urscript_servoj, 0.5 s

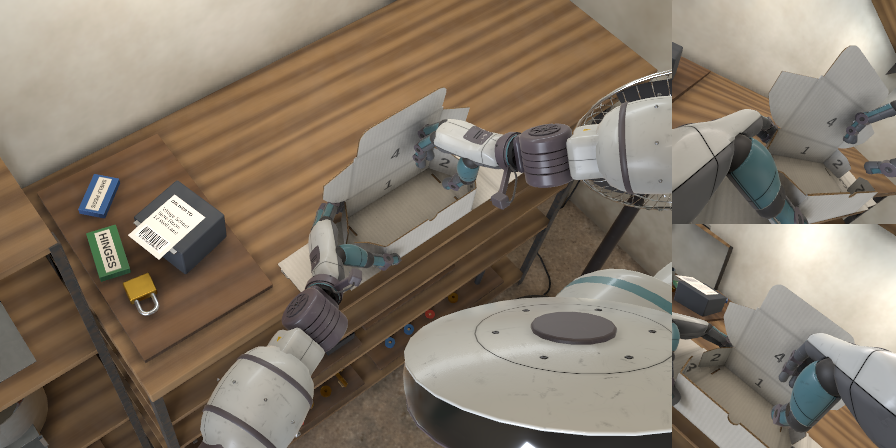R joints 63 99 -80 129 14 -27 76, 510 -469 991, 27 1 -96, 96 8 27, 40, tips 21 28 153, 30 88 155, 6 88 154. L joints 46 16 -73 100 -2 -28 112, 534 -329 899, -8 -91 -42, -99 11 -5, 119, tips 22 14 150, 29 -133 149, 7 -129 155. Torso joints 538. Base. Camera 26 310 2158, 37 -40 -84, -68 -74 5
servoj([1.1030, 1.7366, -1.4035, 2.2522, 0.2444, -0.4674, 1.3265]) # right
rq_move(170) # right
set_thumb([0.021, 0.028, 0.153]) # right
set_index([0.030, 0.088, 0.155]) # right
set_middle([0.006, 0.088, 0.154]) # right
servoj([0.8073, 0.2792, -1.2781, 1.7489, -0.0290, -0.4887, 1.9517]) # left
rq_move(0) # left
set_thumb([0.022, 0.014, 0.150]) # left
set_index([0.029, -0.133, 0.149]) # left
set_middle([0.007, -0.129, 0.155]) # left
set_torso([0.538])
set_base([0.000, 0.000, 0.0000])

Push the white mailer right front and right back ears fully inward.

servoj([1.2173, 1.6666, -1.5561, 2.2585, -0.2424, -0.7118, 1.8204]) # right
rq_move(169) # right
set_middle([0.006, 0.088, 0.155]) # right
servoj([0.8119, 0.2776, -1.2806, 1.7442, -0.0162, -0.4881, 1.9544]) # left
rq_move(20) # left
set_thumb([0.020, 0.009, 0.151]) # left
set_index([0.029, -0.132, 0.149]) # left
set_middle([0.007, -0.115, 0.156]) # left
set_base([0.000, 0.000, 0.0003])
